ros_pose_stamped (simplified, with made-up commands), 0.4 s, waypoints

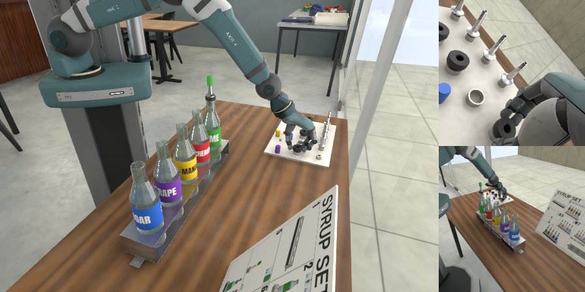R 279 647 38, 0 0 -100, 34 94 0, 27, tips 15 25 125, 24 67 126, 6 68 126. Base. Camera 935 236 506, -82 18 -54, 22 97 -1
pose: {position: {x: 0.2792, y: 0.6471, z: 0.0377}, orientation: {x: -0.175, y: -0.985, z: -0.001, w: 0.001}}
gripper: {position: 0.0270}
thumb: {thumb_x: 0.0152, thumb_y: 0.0253, thumb_z: 0.1245}
index: {index_x: 0.0244, index_y: 0.0667, index_z: 0.1261}
middle: {middle_x: 0.0061, middle_y: 0.0679, middle_z: 0.1256}
base: {forward: 0.0000, left: 0.0000, turn_left: 0.000}

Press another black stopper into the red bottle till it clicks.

pose: {position: {x: 0.2791, y: 0.6469, z: 0.0376}, orientation: {x: -0.175, y: -0.985, z: 0.000, w: 0.001}}
gripper: {position: 0.0079}
thumb: {thumb_x: 0.0162, thumb_y: 0.0380, thumb_z: 0.1217}
index: {index_x: 0.0232, index_y: 0.0572, index_z: 0.1240}
middle: {middle_x: 0.0061, middle_y: 0.0609, middle_z: 0.1234}
base: {forward: 0.0002, left: 0.0000, turn_left: 0.000}
